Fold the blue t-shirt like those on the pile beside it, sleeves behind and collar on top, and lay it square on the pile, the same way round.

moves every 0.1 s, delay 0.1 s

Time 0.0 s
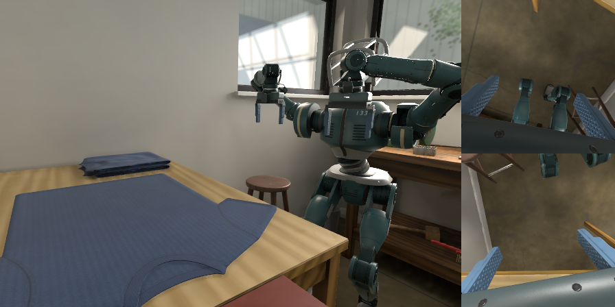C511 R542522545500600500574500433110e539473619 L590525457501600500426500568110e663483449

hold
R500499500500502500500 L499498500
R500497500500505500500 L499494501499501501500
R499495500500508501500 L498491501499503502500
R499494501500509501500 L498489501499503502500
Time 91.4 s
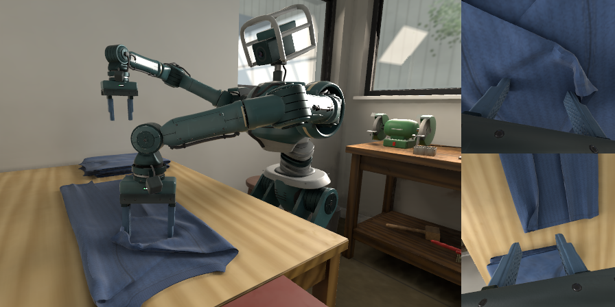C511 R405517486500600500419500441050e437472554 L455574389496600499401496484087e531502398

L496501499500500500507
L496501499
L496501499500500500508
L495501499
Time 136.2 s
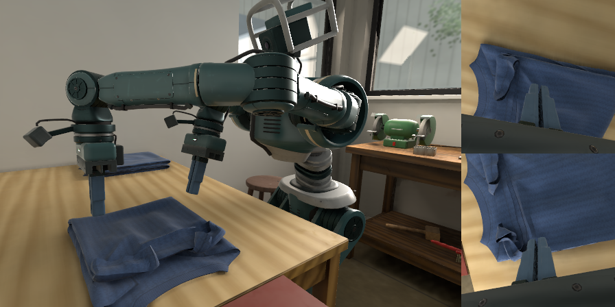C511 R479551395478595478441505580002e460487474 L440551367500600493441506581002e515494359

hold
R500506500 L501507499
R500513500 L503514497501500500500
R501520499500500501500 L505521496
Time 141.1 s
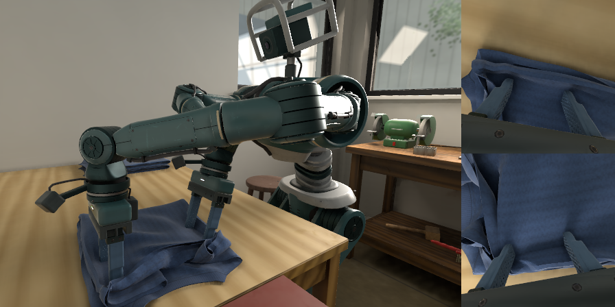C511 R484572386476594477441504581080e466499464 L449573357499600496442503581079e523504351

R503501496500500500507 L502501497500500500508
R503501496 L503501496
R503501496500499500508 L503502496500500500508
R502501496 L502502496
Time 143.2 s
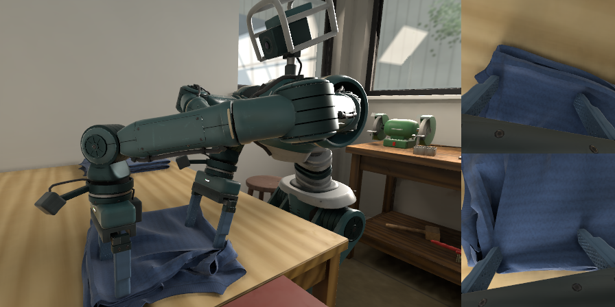C511 R487568382476594477441504580110e470498461 L452569353499600495442503581110e527502349

R497465503499500502500 L497464503499500502500
R497462505500500502500 L496461504499500502500
R497461507500500502500 L495461507499500502500
R496462510500500502500 L493461510499500502500
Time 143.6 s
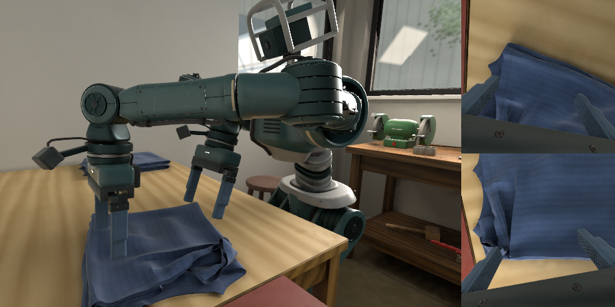C511 R485552384473593476441503580110e468489464 L451553355495600494441502581110e528496349

R495463512500500502500 L492462511499500502500
R493466514499500502500 L490465513499500503500
R493469517499500502500 L489469515499500503500
R493474519500501502500 L488473518499500502500
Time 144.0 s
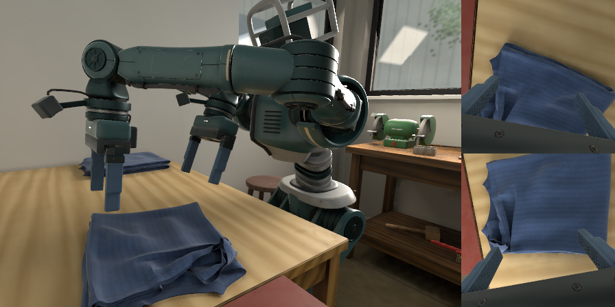C511 R483537390470592475440502580110e465480471 L446538360491599492441501581110e525489352

R493478520500501502500 L488476519499499502500
R493482520500500502500 L488481518499499503500
R492485519500500502500 L488485517499500502500e490489511
R493489517 L489489516499500502500
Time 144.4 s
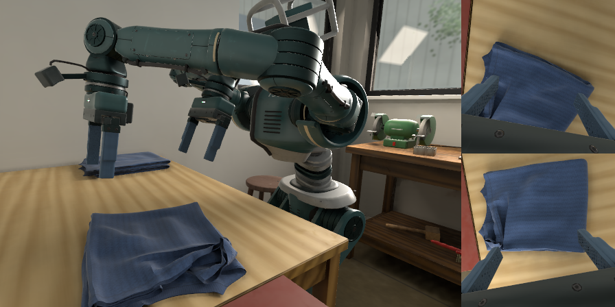C511 R480529399467591475441501581110e462475479 L441529368488599491441501581110e521485356

R494493515500500501500 L491491514
R497496509 L495496508
hold
R500500500 L500500500
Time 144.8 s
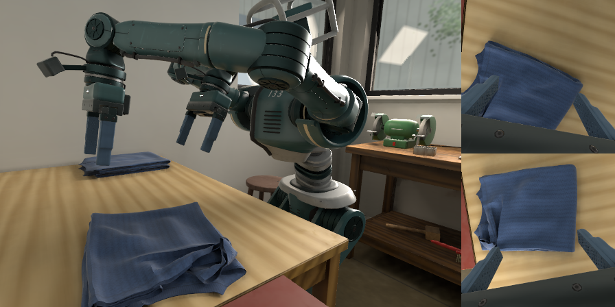C511 R478526403466591475441500581110e460473482 L439527372487599490441500580110e518483359

hold
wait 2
B500499499
B501496498
B502493497
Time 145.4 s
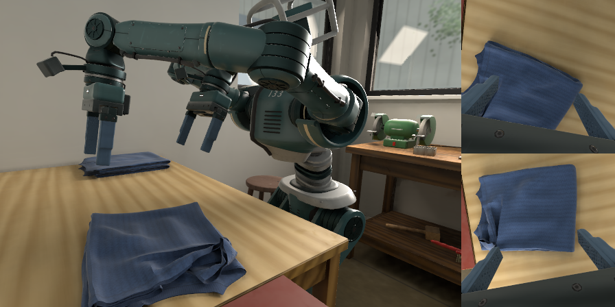C511 R478527403466591475441500581110e460473483 L439527372487599490441500581110e518483359

hold
hold
B500499499
B500498499
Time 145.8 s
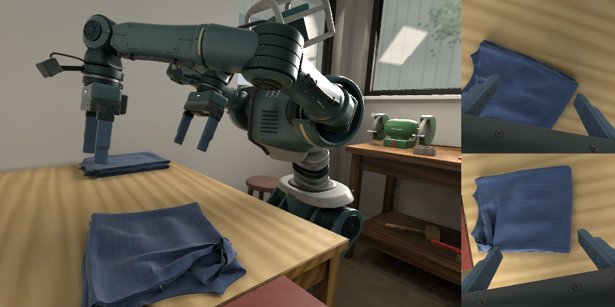C511 R476527405466591475441500581110e459473485 L437527374487599490441500581110e516483361

B500497499
B501496498
B501495497
B501495497
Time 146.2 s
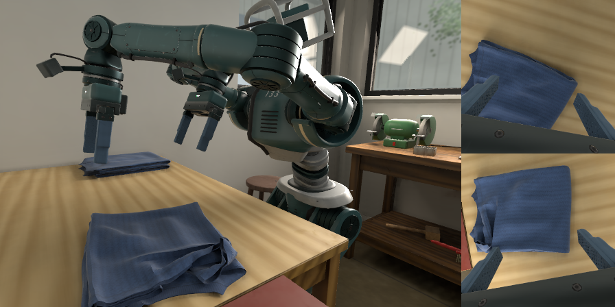C511 R475527407466591475442500581110e458473487 L436527376487599490442500581110e515483362

B501494497
B502493497
B502492496
B502491496
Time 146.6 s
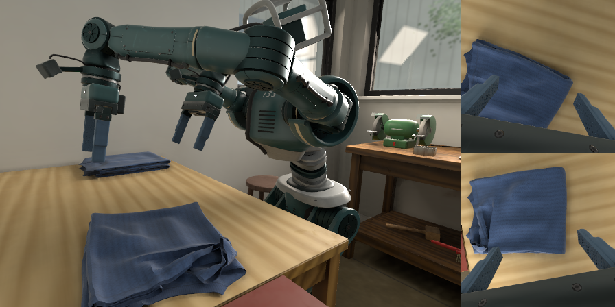C511 R473527410466591476443500582110e456473490 L433527379487599490442500582110e512483365

B502491496
B502491496
B502490495
B502490495
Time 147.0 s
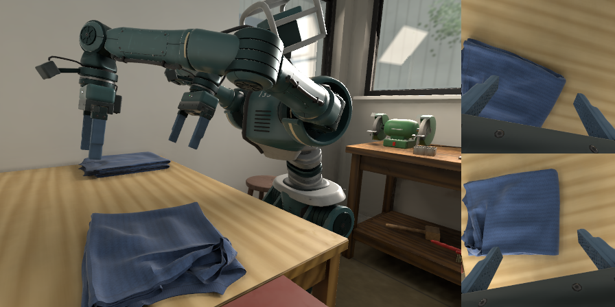C511 R470527414466591476444500583110e454473495 L430527384487599491443500582110e508483369

B502490495
B502490495
B503489495
B503489494
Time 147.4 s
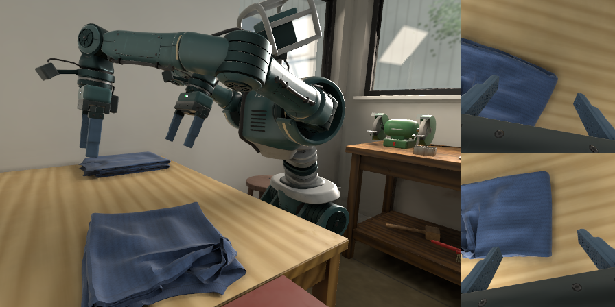C511 R466527419465591477445500583110e452473500 L426527390486599491445500583110e504483373

B502489494
B502489495
B502490496
B502490495
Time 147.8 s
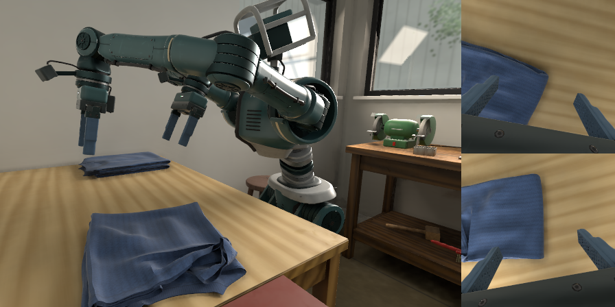C511 R463527424465591477446500584110e449473505 L422527396486599491446500584110e499483378

B502491495
L500500500 B502491496
B502491496
B502492496
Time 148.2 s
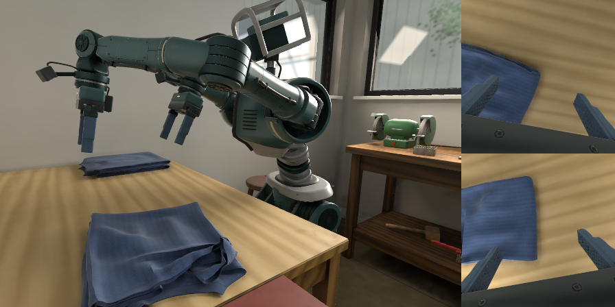C511 R460527429465591478447500585110e447473510 L418527401486599491447500585110e496483382

B502493496
B501494497
B501494497
B501495498
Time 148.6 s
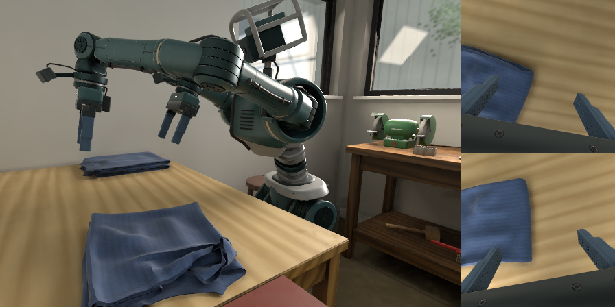C511 R457527432464591478448500586110e446473513 L415527405486599491448500585110e493483385

B501496498
B501497498
hold
B500499500
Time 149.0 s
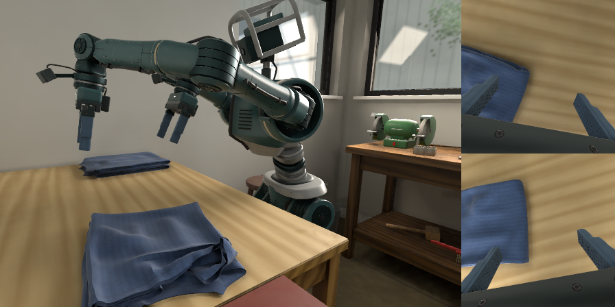C511 R456527434464591478449500586110e445473515 L414527407486599491449500586110e492483386

hold
hold
hold
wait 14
R501506500498500498460 L501505501498500498460
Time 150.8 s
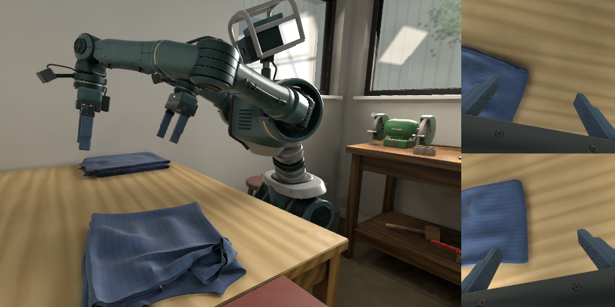C511 R456527434464591478449500586110e445473515 L414527407486599491449500586110e492483386

R502511500496500495460 L501511502496500495460
R502516501494500493460 L501516504494500493460
R503518501493500492464 L502518504493500493460
R504520500493500492500 L503521504492500492500
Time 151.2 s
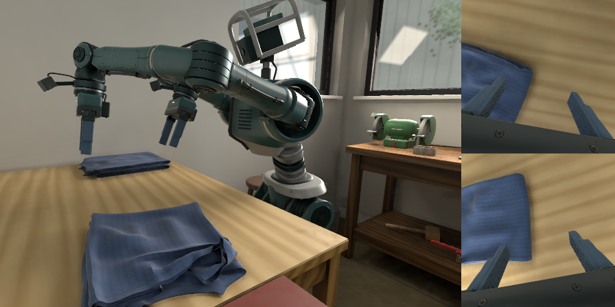C511 R457533435473592471449512585078e441479519 L415533408495598483449512585082e488484390

R504522500492500491500 L503522505492501491500
R504524500491500490500 L503523505491501490500
R504525501491500489500 L503524506491500490500
R504525501491500489500 L503525506490500489500
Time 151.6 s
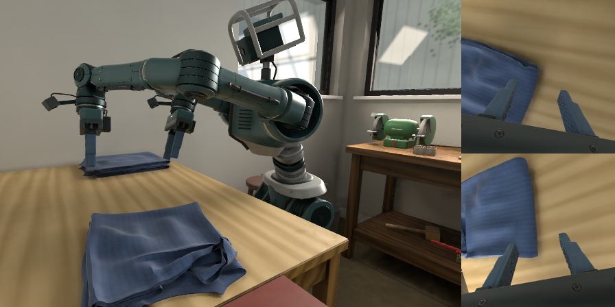C511 R459543435486590460452529583060e436489525 L416543410508595471453529583060e481488398

R504525501490500489500 L503525506490500489500
R505525501490500489500 L502524506490500489500
R505525501491501489500 L503525506490500489500
R504523500491501490500 L503523506491501490500
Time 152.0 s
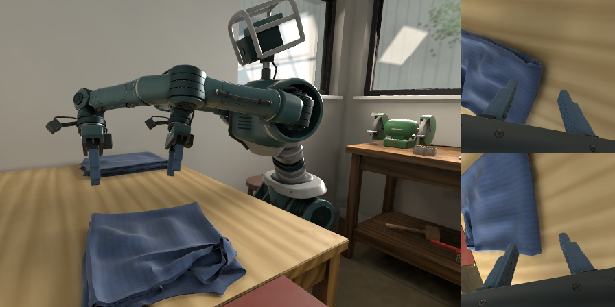C511 R461553435500585447459548578060e432502533 L417553413524587457459549577060e474495409

R504521500491500490500 L502521505492501491500
R504520501492500491500 L502519505492500492500
R503518501493500492500 L502518504493500492500
R502515500494500493500e500516513 L501515503494501493500
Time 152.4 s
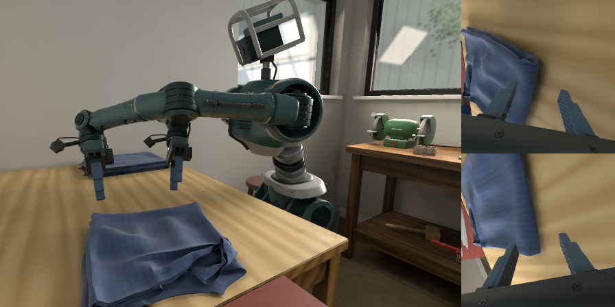C511 R463562435511577438467562571060e431513540 L418562415534578448467562571060e469503420

R502512500495500494500 L501512503495501495500
R501507501 L501506502497500497500
hold
L500500500
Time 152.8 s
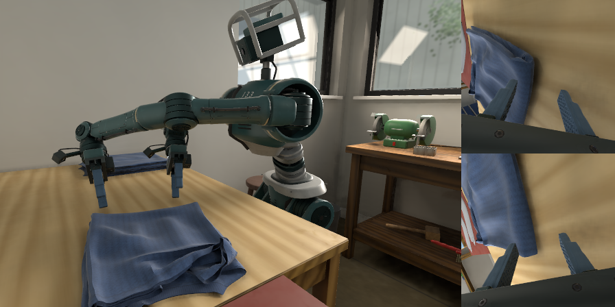C511 R463565435515574434471567568060e431517543 L419565416538574444471567568060e468507426

hold
R500500499 L500501499
R502503493 L503503494
R505506486 L506505488499500501500
R507508484 L506507485
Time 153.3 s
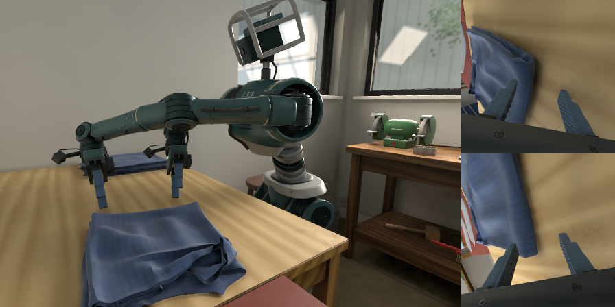C511 R464566433515574434470567568060e432518539 L419566414538574444471567568060e469506422

R507508485 L506507485
R506506485499500500500 L507506486
R506504485 L507504485
R506502486 L506502486
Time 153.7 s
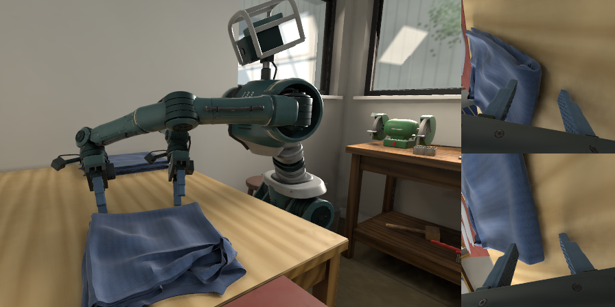C511 R467569427515574434470567568060e433521533 L422569408537574443470567568060e470506416

R506500487 L505500487
R506500486 L506500486
R506500486 L507500484
R505500488 L506500486
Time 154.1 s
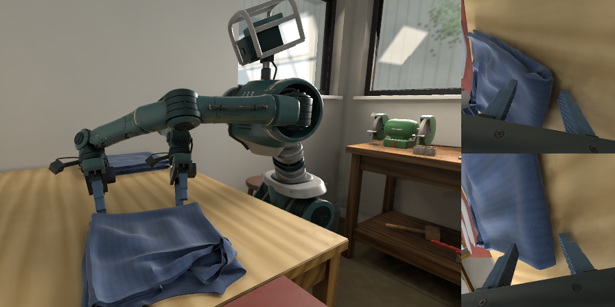C511 R469569421515574434470567568060e435521527 L425569402537574443470567568060e473505410

R504500491e502497491 L505500489
R503500494 L503500492
R501500496 L503500493
R501500498
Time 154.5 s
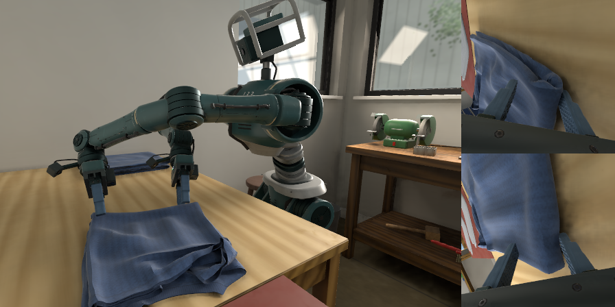C511 R471569417515574434470567568060e436521523 L427569397537574444470567568060e474504406

hold
hold
R500501500500500500496 L500500500501500499495
R500501501501500500491 L500501501501500499491
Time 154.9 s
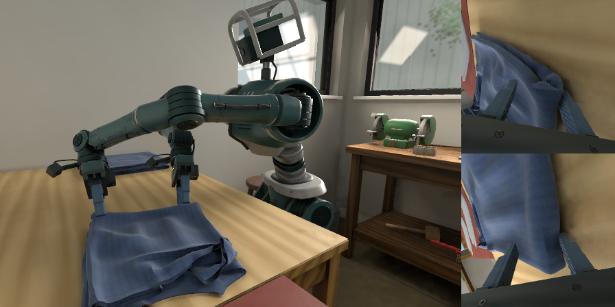C511 R471569417515574434470567568056e436521523 L427569397537574444470567568056e474504406

R499502502 L499502501
R499502502500500500495 L499502502500500500495
R499502502 L499502502
R500501502500500500496 L499502502500500500496
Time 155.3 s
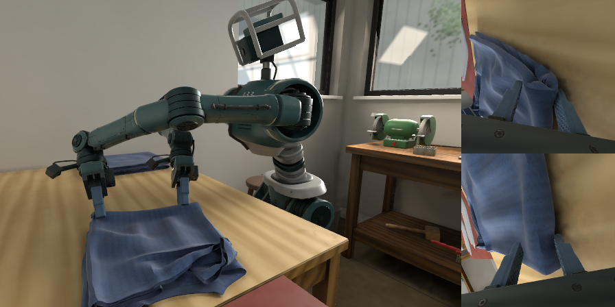C511 R471570418515574434470567568046e436521524 L427570397538574444471567568046e474505407

R499502502 L499502502
R499502502500500500495 L499502502500500500495
R499502502 L499502502
R499502502500500500496 L500502502500500500495
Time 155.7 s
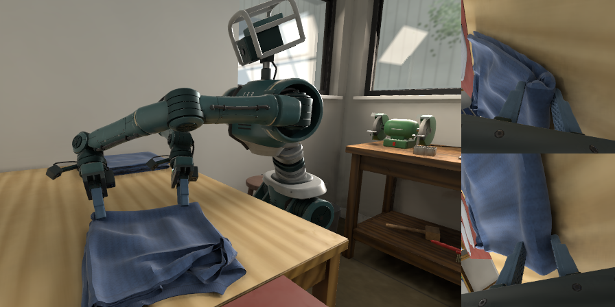C511 R470571419515574434470567568037e436522525 L426570398538574444471567568037e473505408

L500501501
R499501501500500500495 L499501501500500500496
R500501501 L499501501
R500501501500500500495 L500501501500500500495
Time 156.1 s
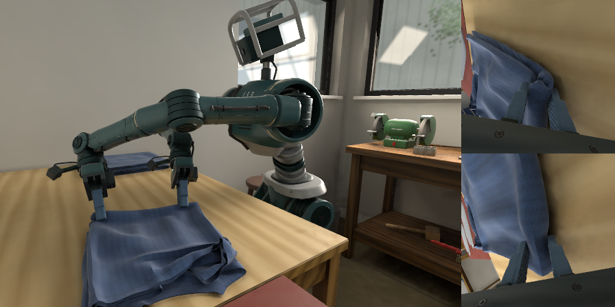C511 R470571419515574434470567568028e436522525 L426571399538574444471567568028e473506408

R500501501 L500501501
R499501501500500500496 L500501501500500500495
R499501501
R500501501500500500495 L499501501500501500495
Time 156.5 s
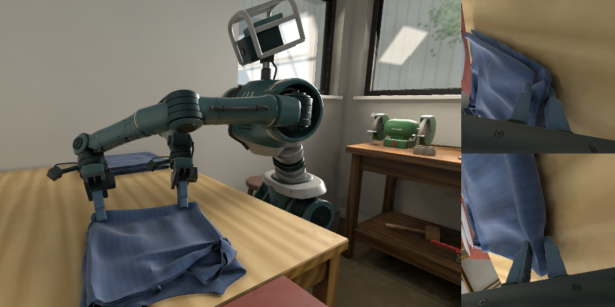C511 R470572420515574434470567568019e436522526 L426571399538574444471567568019e473506408

R500501501
R500501501500500500493 L500501501500500500493
R500501501500500500493 L500501501500500500493
R500501501 L499501501500500500500
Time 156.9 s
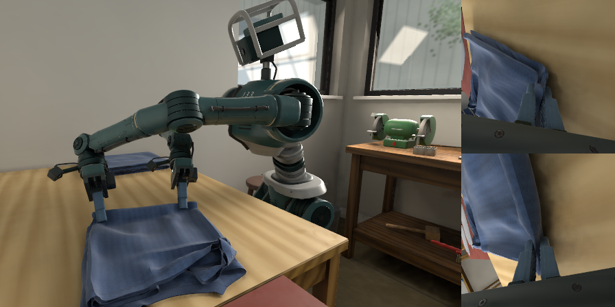C511 R470572420515574434470567568008e435522526 L426572399538574444471567568009e473506409

hold
hold
R500501500
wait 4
R499496502501498500500 L499497502501498501500
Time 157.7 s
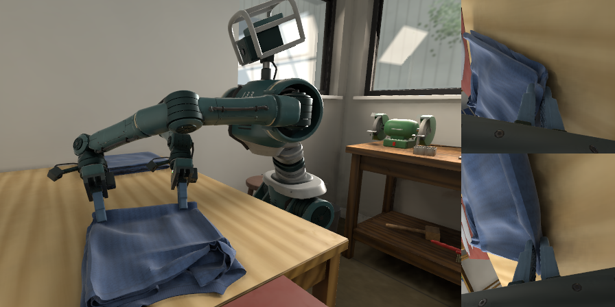C511 R470572420515574434470567568008e435522526 L426572399538574444471567568009e473506409

R499492504501497500500 L498494504501497501500
R499489505502498500500 L498491505501498501500
R499488506502499501500 L498489506502499501500
R498487506502499501500 L498487506503499501500
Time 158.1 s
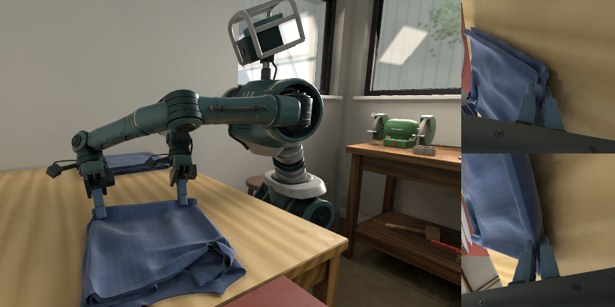C511 R469569422517575436468565569008e434519527 L425569401538575446468566569008e473505410

R497486507503499501500 L498486506503499501500
R497485508504499501500 L498485507503499502500
R497483509504499501500 L497484507503499502500
R497482510504498502500e497480504 L497482508504498501500
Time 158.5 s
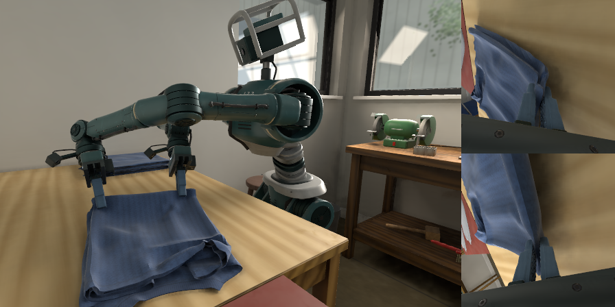C511 R468563425516578440466562571008e433514529 L424563404537578450466562571008e473501409

R496481511504498502500 L497481508505498502500
R496480511505498502500 L497480509505498502500
R496479511506498502500 L497480509505498502500e501485502
R495479512506498502500 L496479510506498502500e501482504
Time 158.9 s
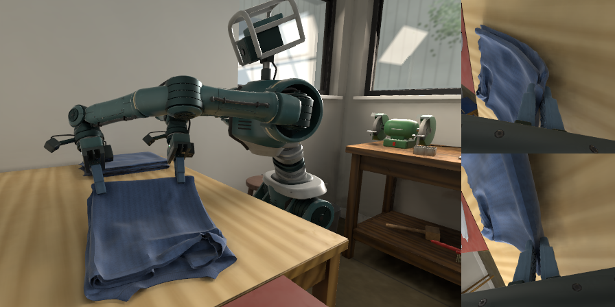C511 R467554430515582446463556574008e432505530 L423554408537582457462556574008e473496409

R495478512506498502500 L496477509506498503500e502482502
R494477513506497503500 L496477509506497503500
R494476513507497503500 L496477509507497503500
R493476514507497503500 L495477510507497503500
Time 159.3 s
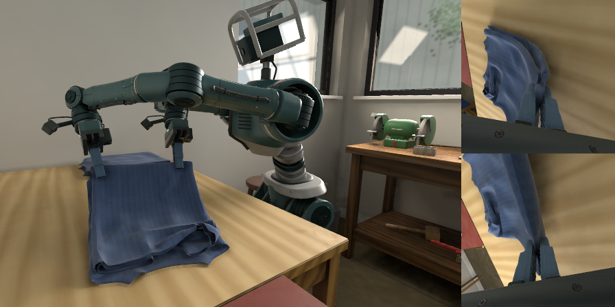C511 R464545435514588454458547577008e433497532 L421545412535587466458547577008e474489410

R494477514507496503500 L496476509507496503500e502485504
R493477514508496503500 L496476509508496503500e503484504
R493477514508496503500 L496477508508496504500
R493477513508496504500 L496478508508496504500
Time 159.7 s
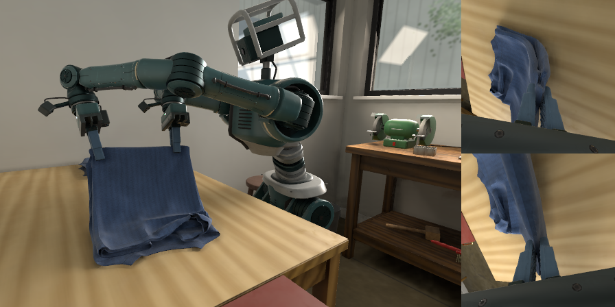C511 R461535441512593464452537580008e434490533 L419535416532592477452536580008e475484411

R493479513508496504500 L496479507508495504500
R494480512507496504500 L497480507507496503500
R493481512507496504500 L497481506507496503500
R493482512506496503500 L497482507506496503500
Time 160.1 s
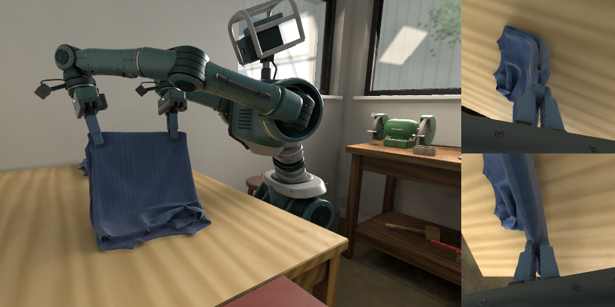C511 R458526446508596475445525580008e435483532 L418526419528595490445525580008e476481411

R494483511506496503500 L497483506506496503500
R495485509505497503500 L497485505506497503500
R496487507505497503500 L498488504505497503500
R497493504 L499493502
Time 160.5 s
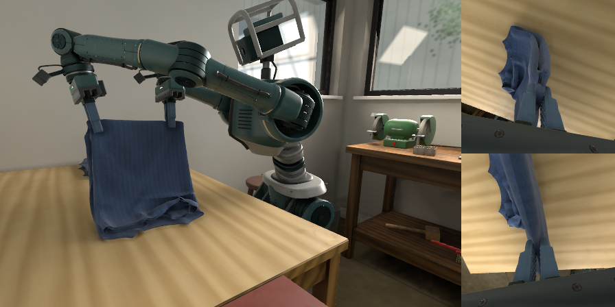C511 R455519451504598483440516578008e437478532 L417519421524597500440515579008e477479411

R499498502
hold
hold
hold
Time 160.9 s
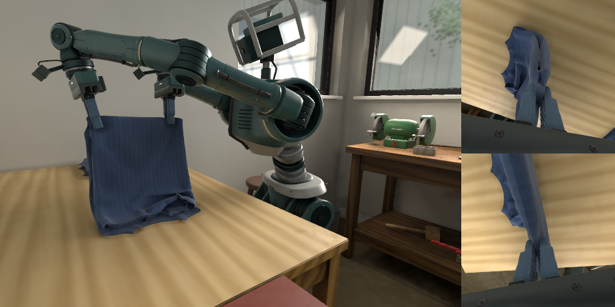C511 R455518452504599485439514578008e437478532 L416518421524597501439514578008e477479412

hold
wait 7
L500499500
R500497500 L500497500
R500491500e501491500 L500491500e501491500
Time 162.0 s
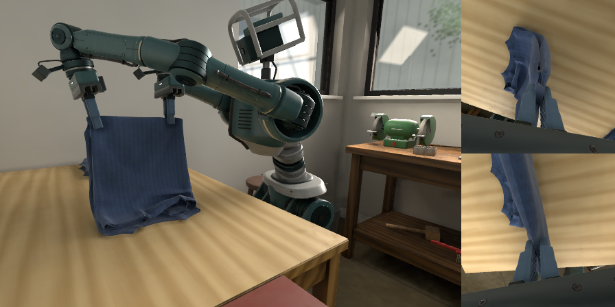C511 R455517452504599485439514578008e437478532 L416517421524597501439514578008e477479412

R500484500e500483500 L500484500e501483499
R501479500e500478500 L500478500e500478499
R499500500 L499501500
L500498500
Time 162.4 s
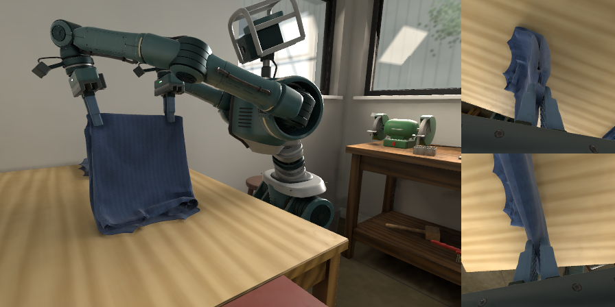C511 R455516452504599485439514578008e437476532 L416516421524597501439514578008e477477412

hold
hold
hold
L500500500
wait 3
B500499499
B498494496
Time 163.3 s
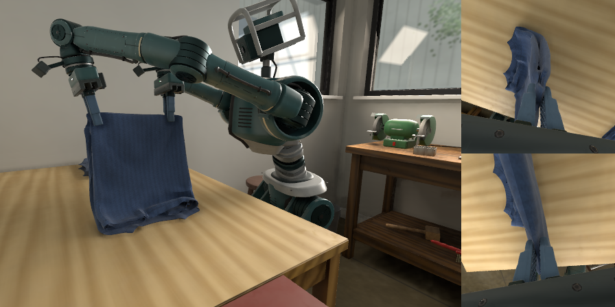C511 R455516452504599485439514578008e437476532 L416516422524597501439514578008e477477412

B496487490
B493480484
B492474478
B490470475
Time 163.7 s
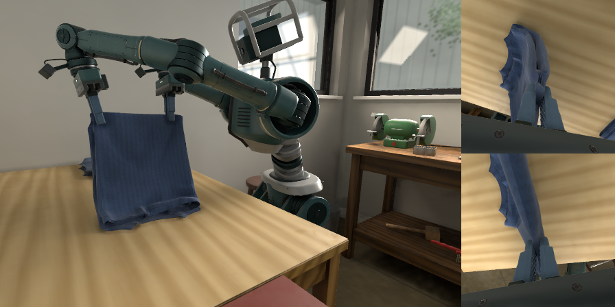C511 R453516463503599485443514581008e439476545 L413516435524597500443514581008e473477423

B489468473
B489467473
B489468474
B490471477
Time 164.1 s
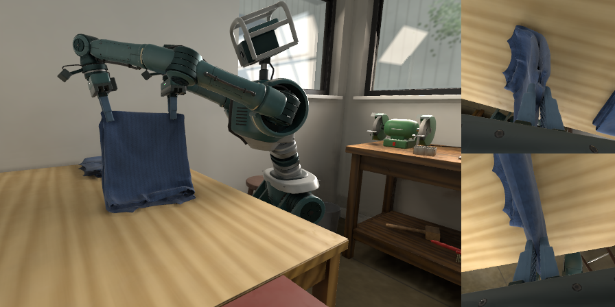C511 R451516483502599485448514585008e442476562 L409516457524597498448514584008e469477438

B492477480
B495483485
B497489491
hold
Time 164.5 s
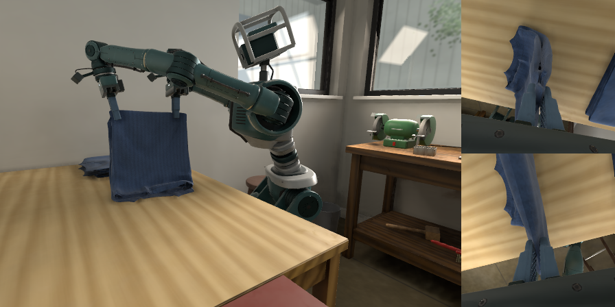C511 R450516498501599484453514587008e447476580 L407516475523597497453514587008e465477455

hold
hold
hold
hold
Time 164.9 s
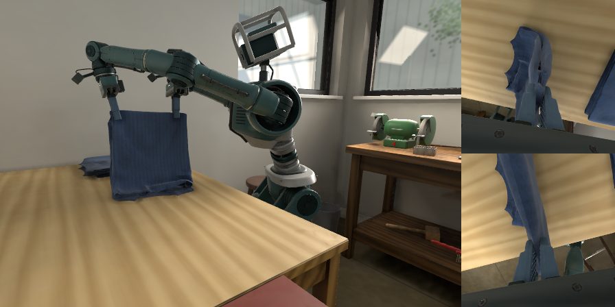C511 R450516498501599485453514587008e447476580 L407516474523597497453514587008e465477455

hold
hold
hold
hold
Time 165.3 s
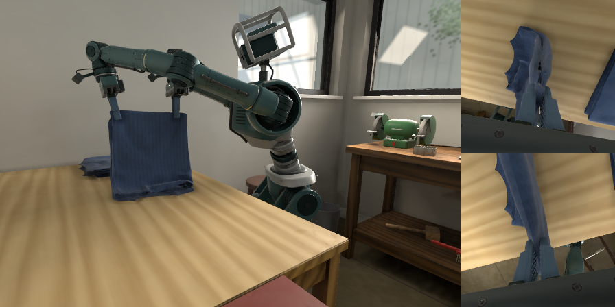C511 R450516498501599485453514587008e447476580 L407516475523597497453514587008e465477455

hold
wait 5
R500498500 L500498500
R500493500e500493500 L500493500e500493500
R500485500e500485500 L500485500e500485499
